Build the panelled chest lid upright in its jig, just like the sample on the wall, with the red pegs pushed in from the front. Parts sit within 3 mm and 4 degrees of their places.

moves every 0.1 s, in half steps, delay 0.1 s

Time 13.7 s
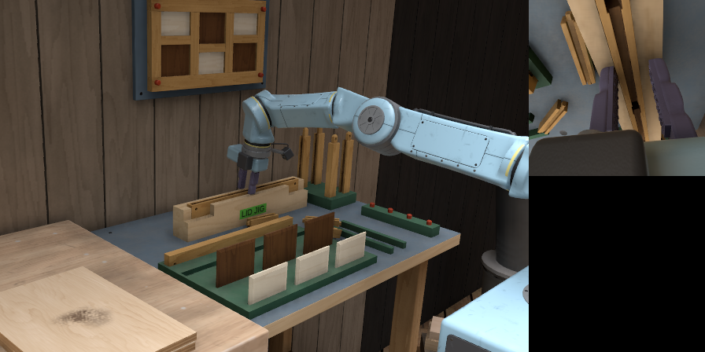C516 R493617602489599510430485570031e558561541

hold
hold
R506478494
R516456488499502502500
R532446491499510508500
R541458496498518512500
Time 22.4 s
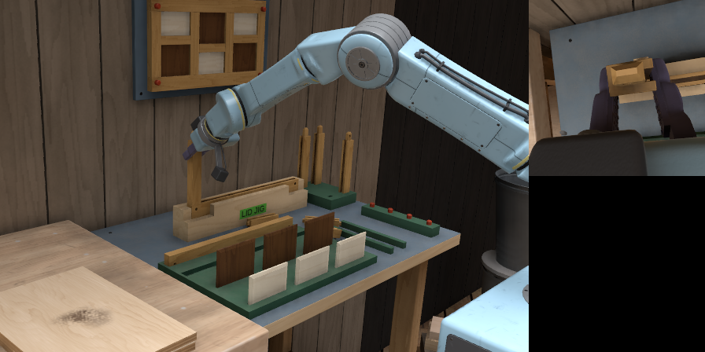C516 R459589574446564554571500570025e542522497

hold
R500498500
hold
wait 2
R515490480
R534480460
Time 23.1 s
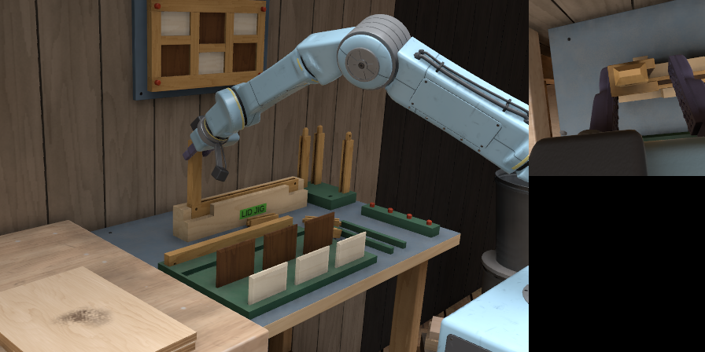C516 R459589574446565554571500570040e542523497

R558470456
R577472470
R588484507
R591498544
R589508562
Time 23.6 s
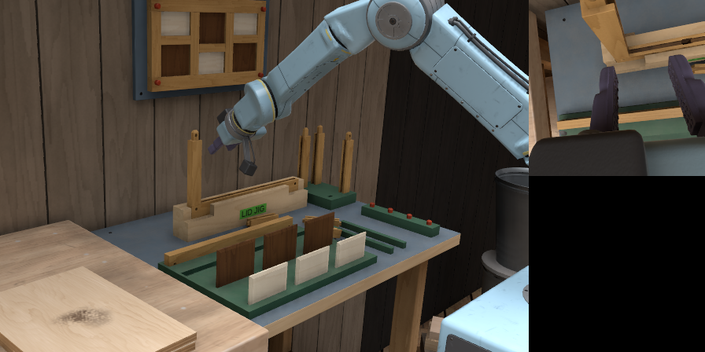C516 R475583567446564554571500570040e553505494

R589508562
R590506560499500502500
R589506564
R589506562
R589506562
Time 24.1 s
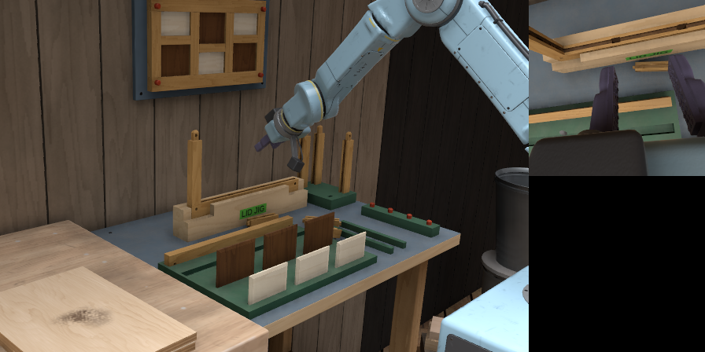C516 R500585585446564554571501570040e572499514

R589506562
R589508562
R588506560
R589506562
R587508562
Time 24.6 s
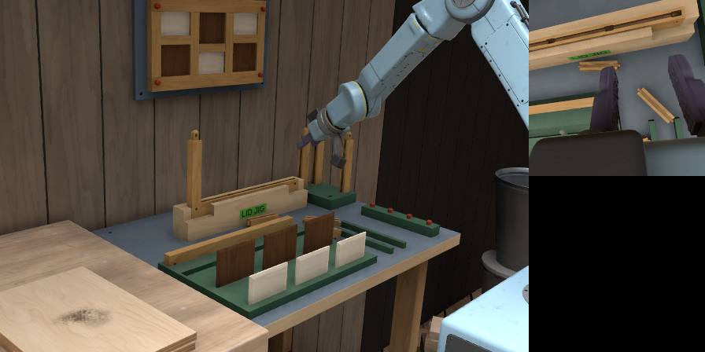C516 R524586602446564554571500570040e595499531

R587508562
R589506562
R590506560
R589506562
R585510563
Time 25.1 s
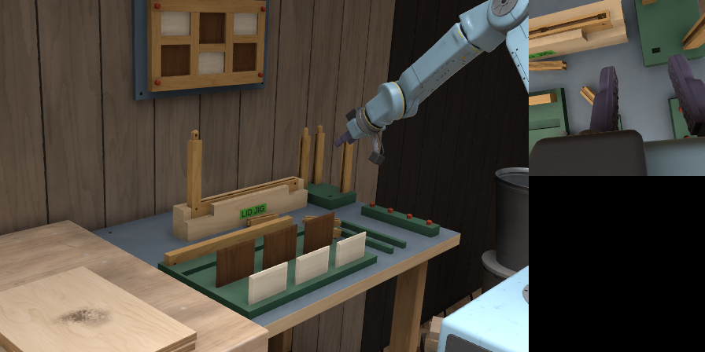C516 R549588619446564554571500570040e619505543

R560520570
R531532573
R499536563
R480530542
R479516519
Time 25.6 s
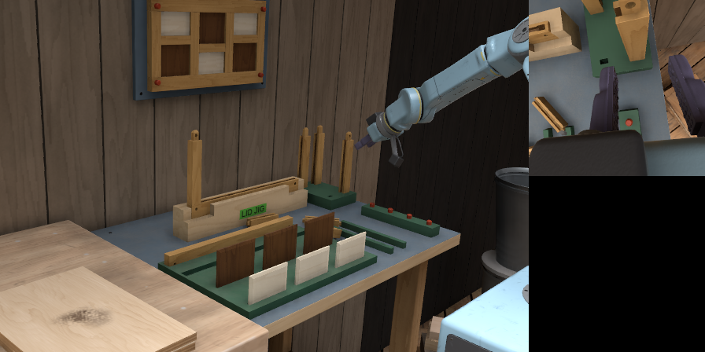C516 R561595638446564554571501570040e633521554

hold
hold
hold
hold
hold
R490508511500500500497
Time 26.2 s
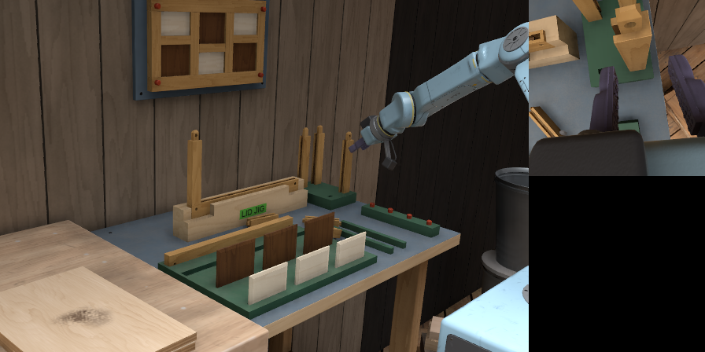C516 R559597640446564554571500570040e631524556

R479516525500500500496
R474520527
R479516525
R486512518
R492508512
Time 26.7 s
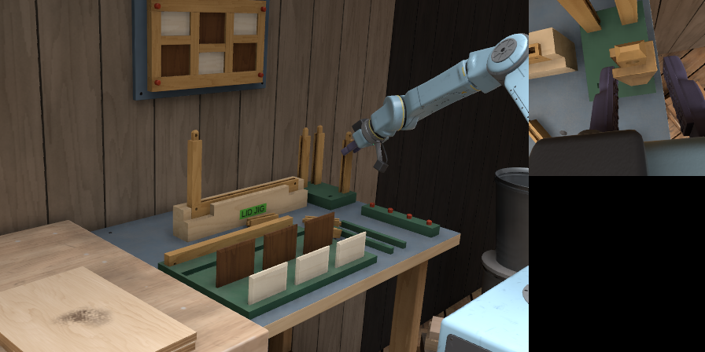C516 R554600645446564554571501570036e626531559

R498502506
R499500502500500500497
hold
R500500500500500500466
hold
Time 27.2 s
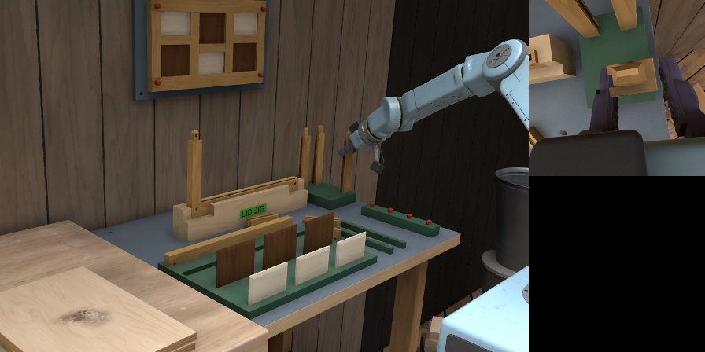C516 R553601647446564554571501570033e625533560

hold
hold
hold
hold
R500478500
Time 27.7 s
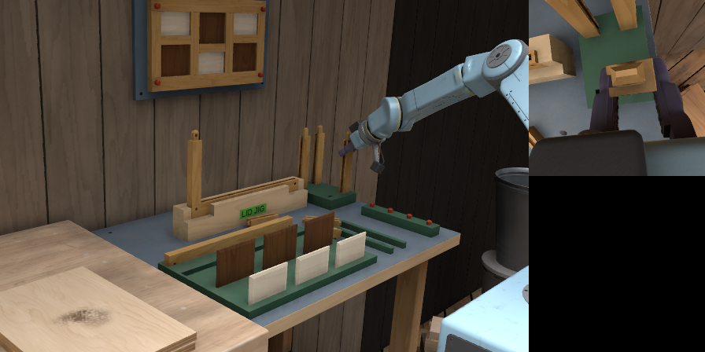C516 R553601647446564554571501570025e625533560

R496456499
R482442486
R462442473
R442448458
R428452450
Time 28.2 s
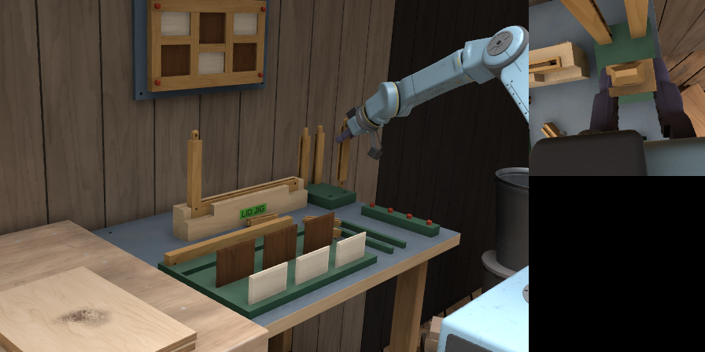C516 R549590644446564554571501570025e622525556

R419454445
R417456444
R419462459
R419468478
R436482504
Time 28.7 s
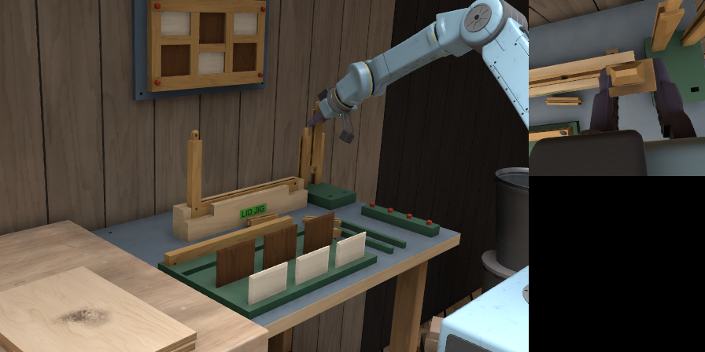C516 R528578630446564554571501570025e604512546

R455494521
R477500520
hold
hold
hold
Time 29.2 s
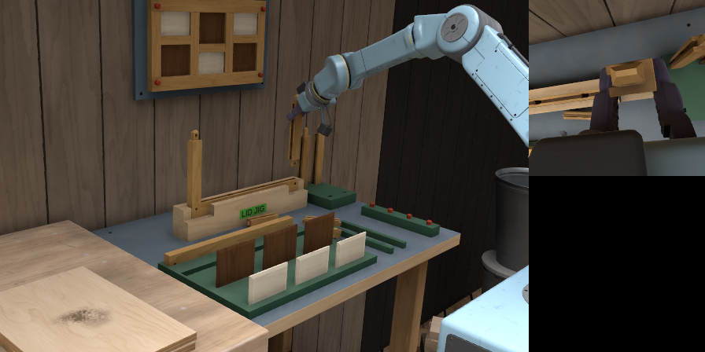C516 R517576632446564554571501570025e595517546

R502524501
R501544498
R500542500
R500524500
R499510502
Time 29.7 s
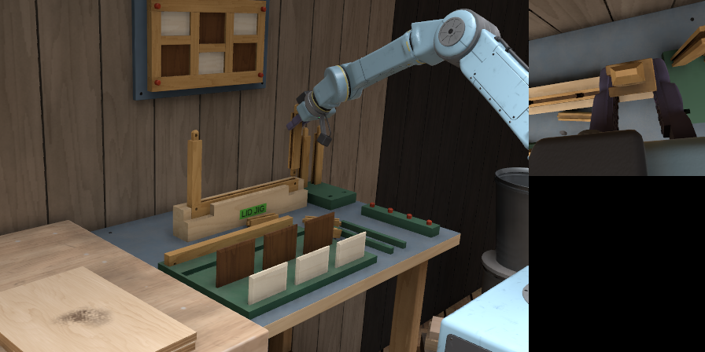C516 R517582632446564554571501570025e595519548

R497504503
R497500503
R501500503
R502504501
R501510498
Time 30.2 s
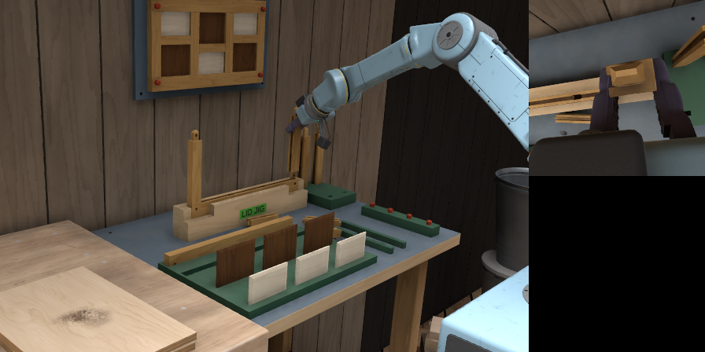C516 R517584633446565554571501570025e594521548

R499522496
R501532498
R501522498
hold
hold
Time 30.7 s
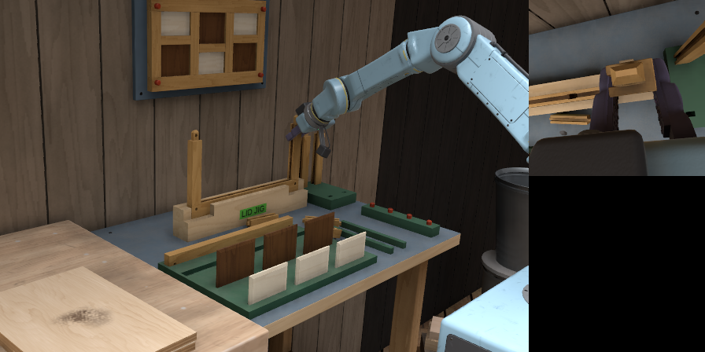C516 R517589632446564554571501570025e594522549

hold
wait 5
R500502500500500500515
hold
hold
hold
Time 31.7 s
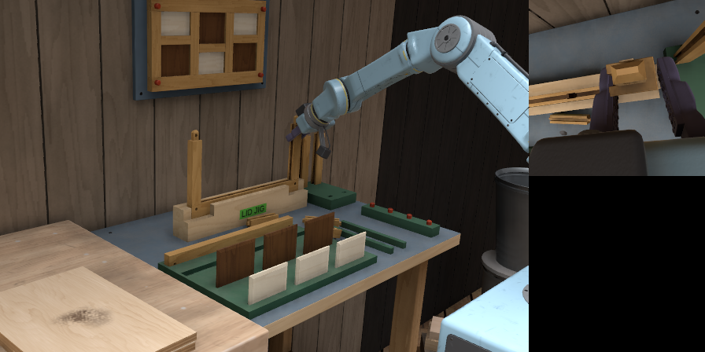C516 R517589632446564554571501570037e594522549

hold
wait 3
R515490480
R533480462
R556474463
R569482480
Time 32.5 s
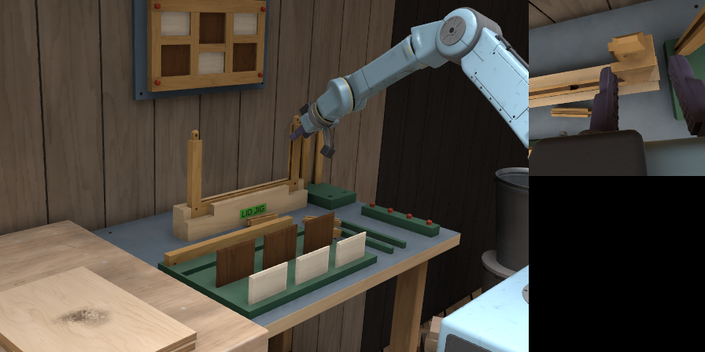C516 R520587628446564554571500570040e597517547

R566502523
R551524565
R525546586
R501548582
R482540562
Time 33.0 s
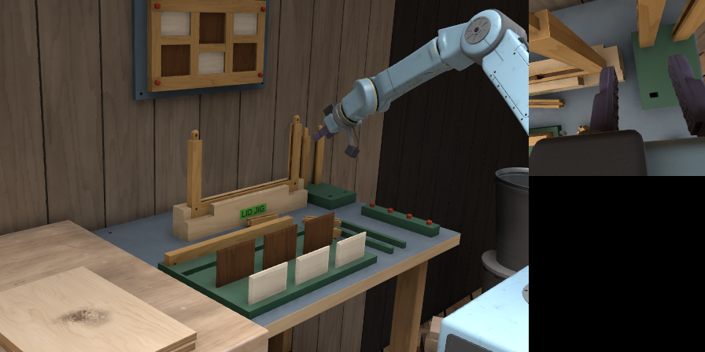C516 R535590637446564554571501570040e609522553

R475532540
R480514517
hold
R499500502
hold
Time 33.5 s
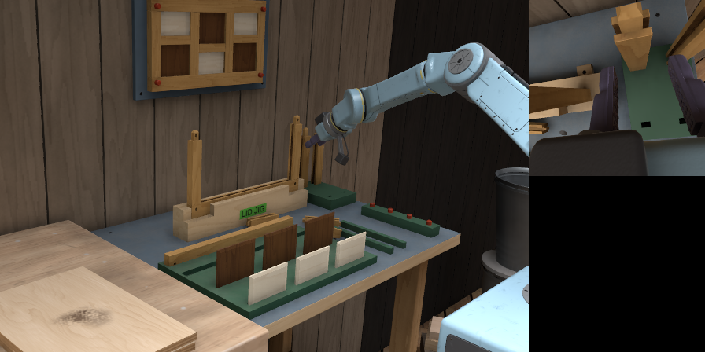C516 R531597647446564554571501570040e605535559

hold
hold
hold
R500498500
hold
R500498500
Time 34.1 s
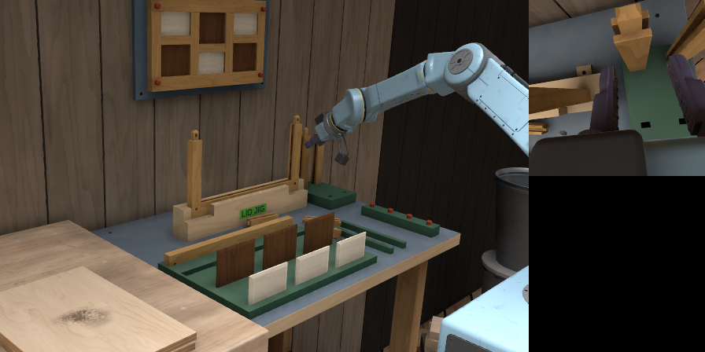C516 R531597647446564554571501570040e605536559

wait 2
R488508511500500500497
R478516522500500500496
R474522527
R481516527
R488510519
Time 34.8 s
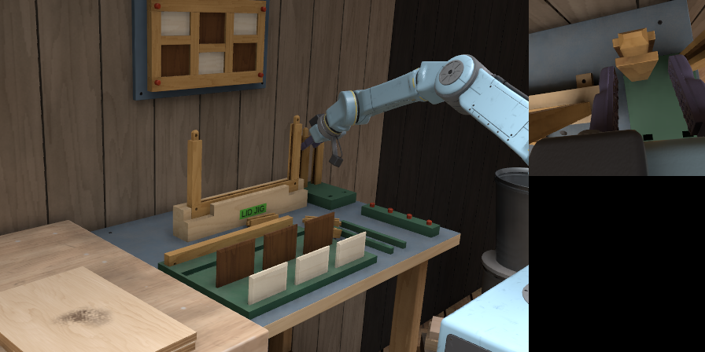C516 R527599651446564554571501571040e601543560

R494506513
R498502508
hold
hold
R500498500500502500464
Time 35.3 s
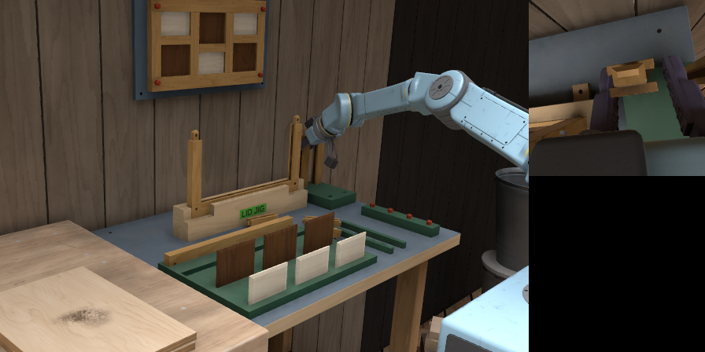C516 R525601654446564554571501570036e597550561

hold
R498500499500500500500
hold
hold
hold
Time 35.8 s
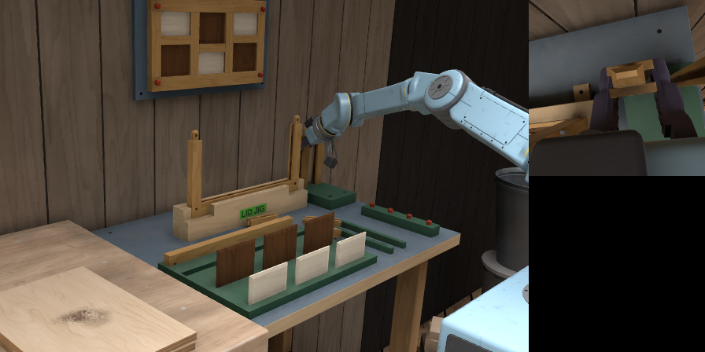C516 R525601654446564554571501570025e597549561

hold
hold
R500480500
R503458499
R509444486
R516444469
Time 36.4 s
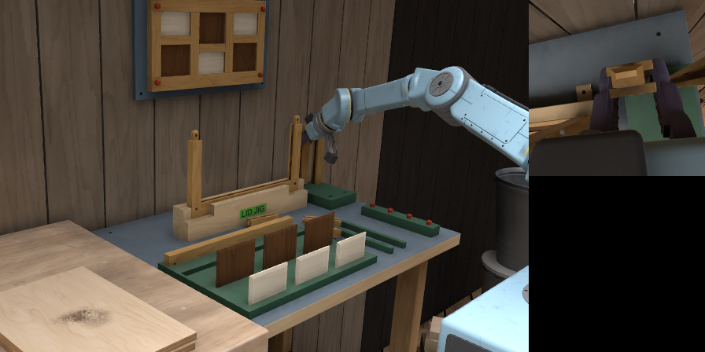C516 R525597654446564554571501570025e597547560

R526446452
R533454437
R522460425
R505462413
R476468412
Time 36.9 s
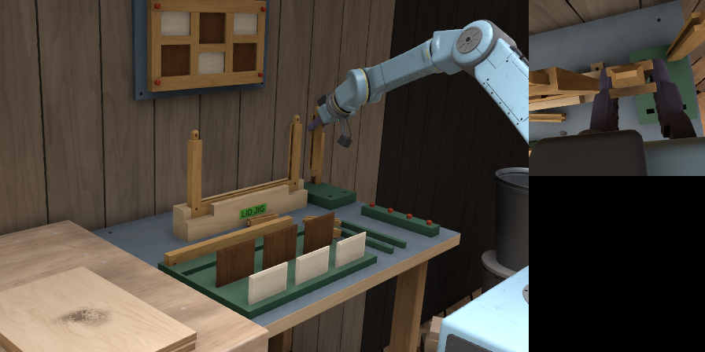C516 R531583640446564555572501570025e607522552

R450480419
R432490424
R425492427
R425492432
R423494433
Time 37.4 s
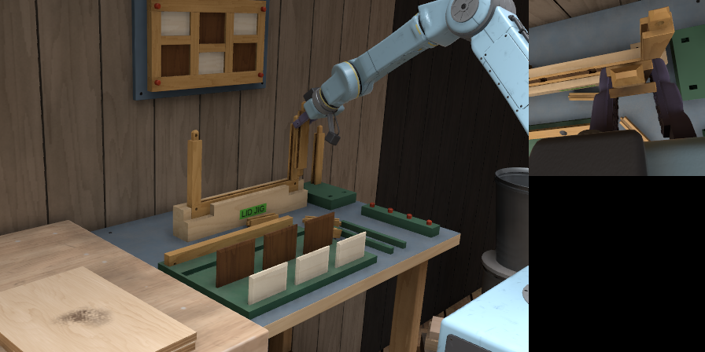C516 R518578618446564554571501570025e595506538

R423494433
R423494431
R425494432
R423494431
R421494445
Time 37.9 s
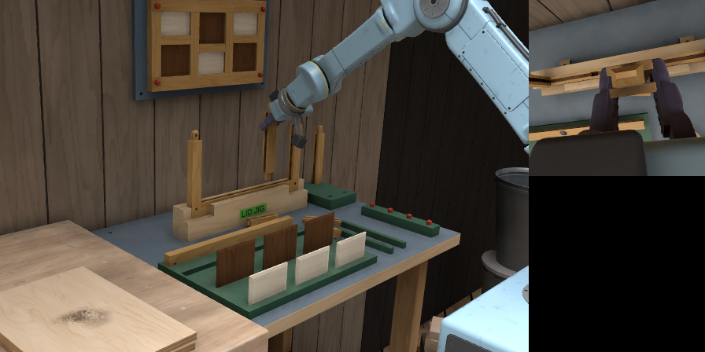C516 R498576599446564554571501570025e575502522

R422496467
R435500494
R451502516
R474502521
hold
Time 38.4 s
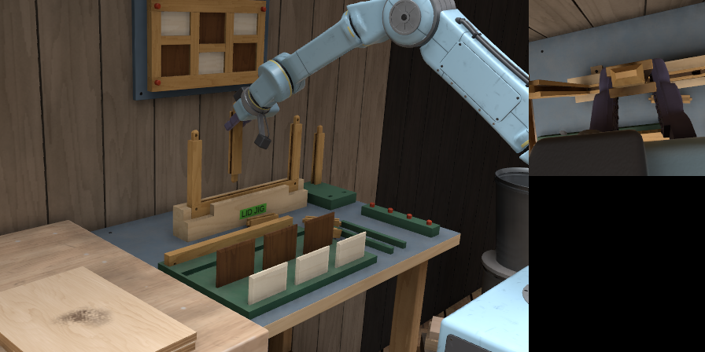C516 R479575593446565554571501570025e562509515

hold
R500498500
hold
R500502500
R500518500
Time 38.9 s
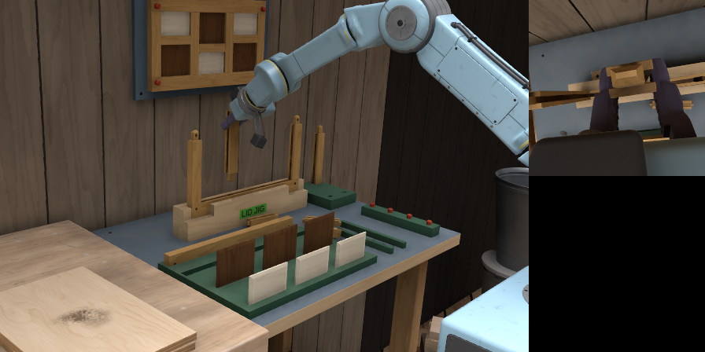C516 R478575594446564554571501570025e561510516

R499538502
R499542502
R500530500
R498514499
R497504503
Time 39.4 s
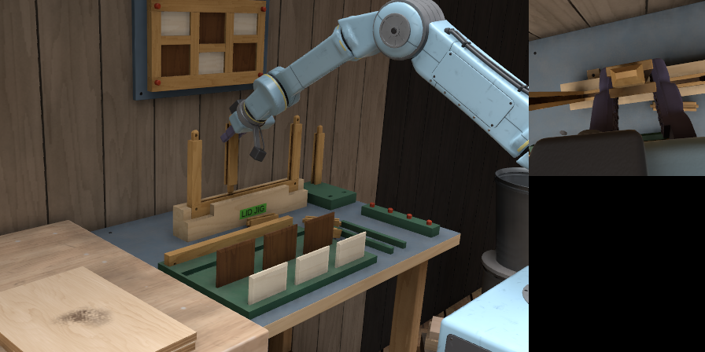C516 R478583594446564554571501570025e559514517

R495500503
R494500500
R496504499
R501508498
R503520499
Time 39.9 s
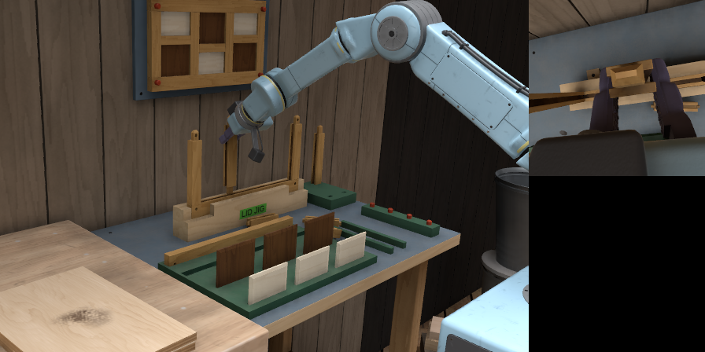C516 R477584594447565554572500570025e558515517

R502532501
R502528501
hold
hold
hold
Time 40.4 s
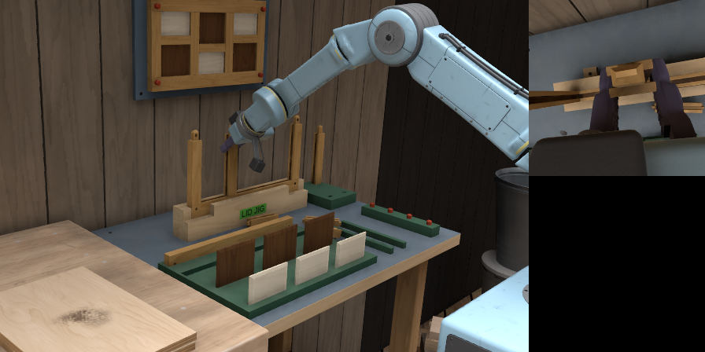C516 R478589594446564554571501570025e557516518

R500502500500500500515
hold
hold
hold
hold
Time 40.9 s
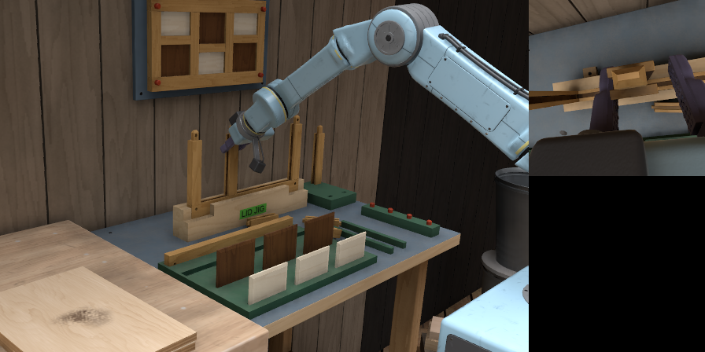C516 R478589594446564554571501570040e557516518

hold
R515490480
R531480462
R553468458
R571472475
R577486514
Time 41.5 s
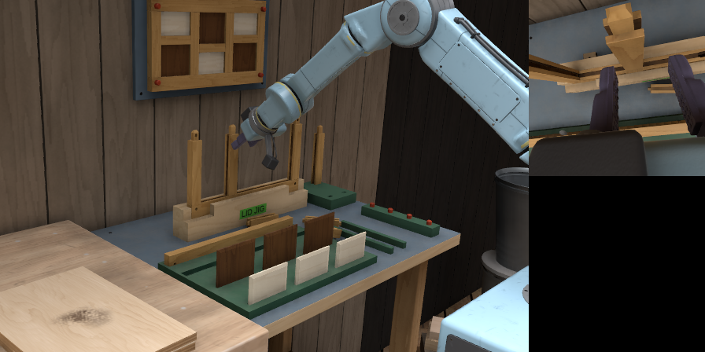C516 R486584587446564555571501570040e561508513

R575500555
R570508577500500500500
R572508578501500503500
R572508576
R572508578
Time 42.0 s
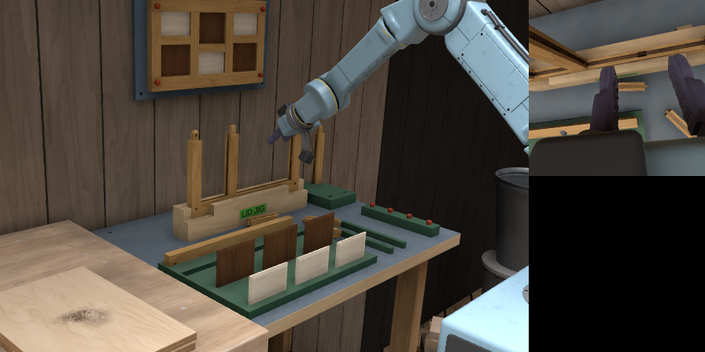C516 R506585603446563555572501570040e577504525

R570508577
R570508577502500501500
R570508577
R568508575501500503500
R572508576
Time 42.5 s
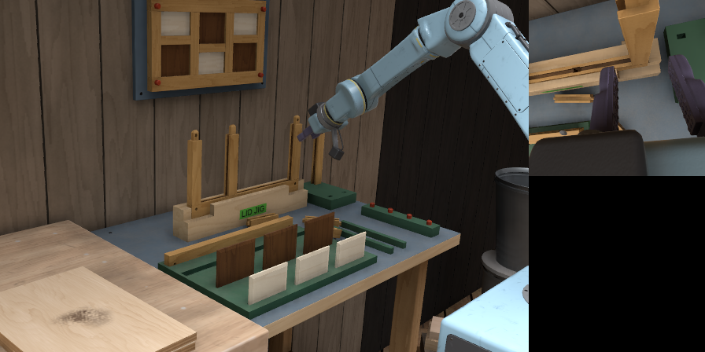C516 R525587624445563556572500570040e598511543

R572508578
R570508577501500503500
R564510575
R541522581502500501500
R512534581
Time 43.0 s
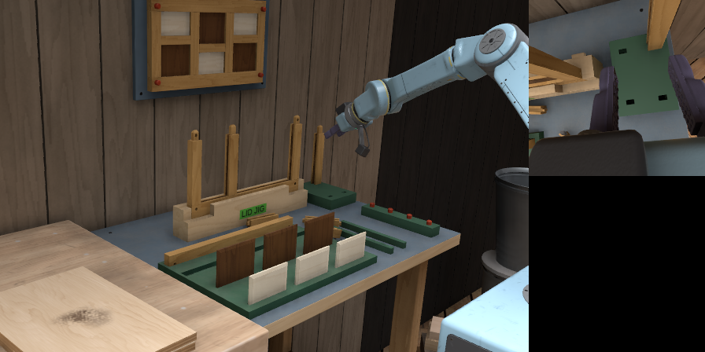C516 R544589646444561556572501570040e618526556

R486538563
R477530539
R480514517
hold
hold
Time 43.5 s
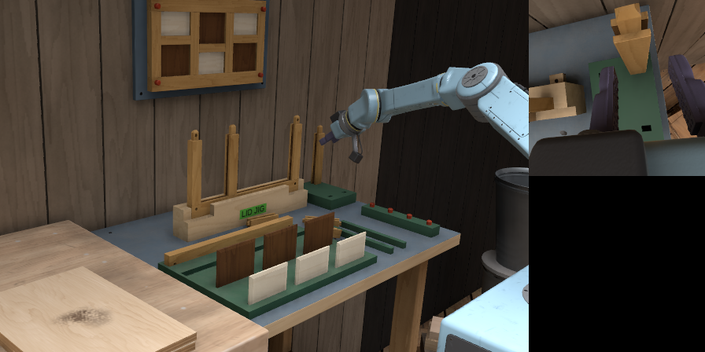C516 R541596658444561556571501570040e614546563

hold
R487508513502500501497
R477514524502500501496
R474520527
R477516524
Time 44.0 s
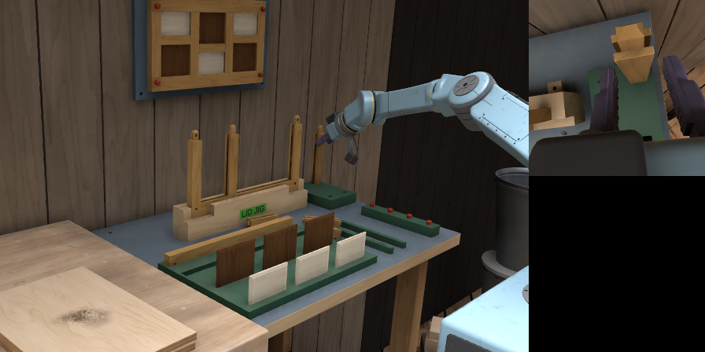C516 R538598661444561557571500570036e610550564

R486512518
R491506514
R498502508
R499502502502500501497
R500500500
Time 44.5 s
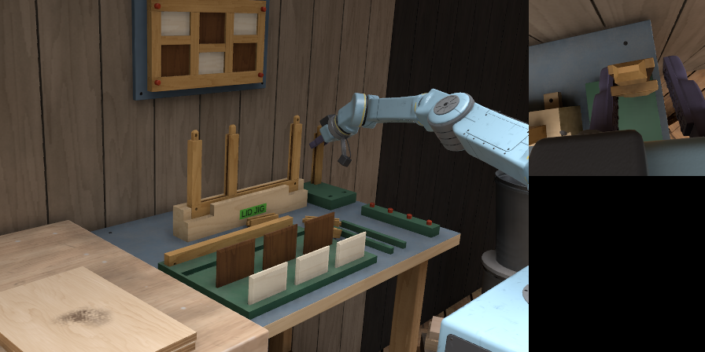C516 R535601665444560557571500570036e601562564

R502498501499500502464
hold
R500500500500500500500
hold
hold
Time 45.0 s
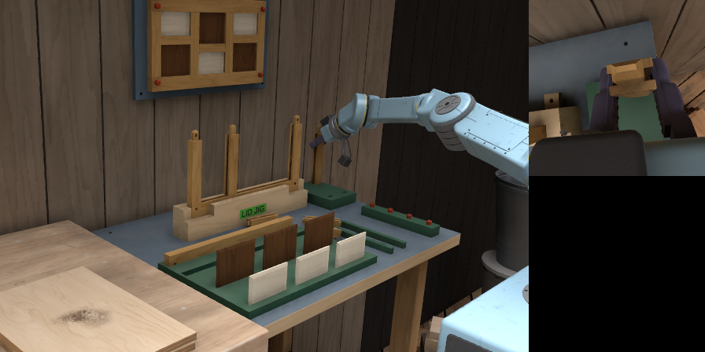C516 R535601665443560557571501570025e602561564

hold
R500478500
R499458497
R499448483
R500454466
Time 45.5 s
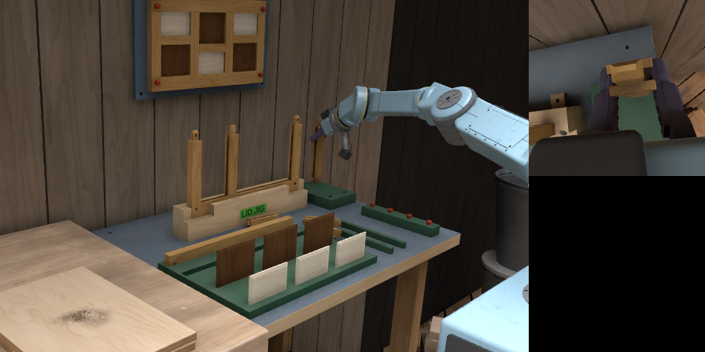C516 R535595664443560557571501570025e602558564

R503456453
R501466439
R501472433
R495470423
R488468412
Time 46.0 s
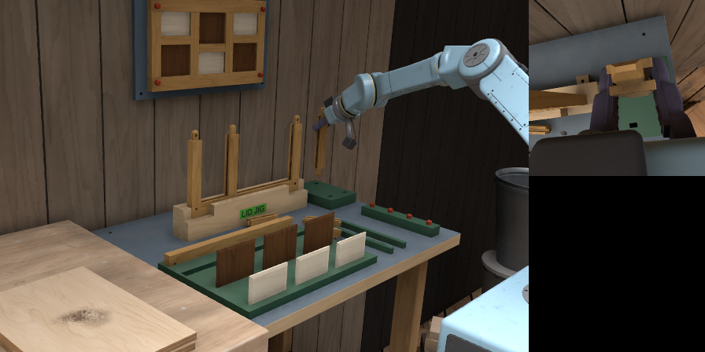C516 R535585649444560557572500570025e612533559

R472468405
R458472409
R438480417
R427486426
R421490431
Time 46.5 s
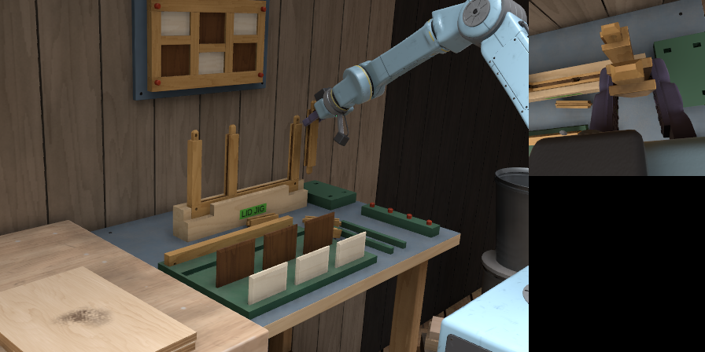C516 R524577625444560557571501570025e604510544

R421490433
R418490442
R415492462
R428498489
R446502516
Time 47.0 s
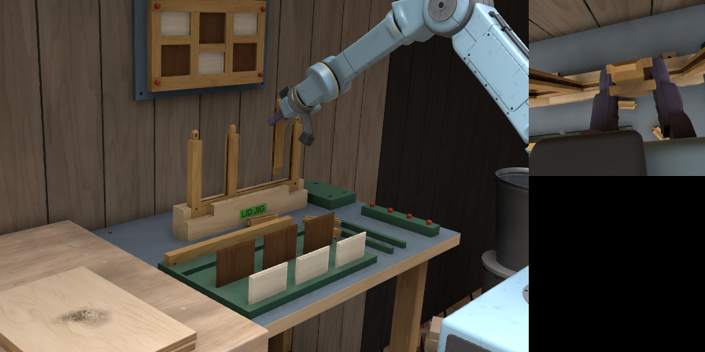C516 R502575610444560557571501570025e583505531

R472500522
R491500510
hold
hold
R500524500
